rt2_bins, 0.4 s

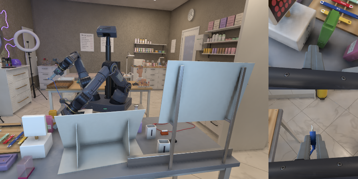R 300 -401 292, 36 -62 -70, -87 -50 0, 11. L 692 -20 91, 53 -50 -68, -67 -74 2, 0. Base. Camera 1358 630 545, -94 -24 -25, -26 97 4

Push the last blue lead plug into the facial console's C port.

0 128 128 128 128 128 128 255 137 125 103 141 142 178 254 128 128 128
